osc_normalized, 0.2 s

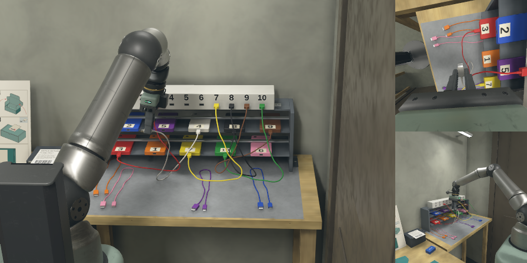R 644 -83 203, 1 16 -99, 100 -7 0, 15. Camera -1126 -412 978, 91 9 -40, 9 -100 -3

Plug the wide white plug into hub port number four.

[0.118, -0.082, 0.094, 0.003, 0.000, -0.589, 0.99]
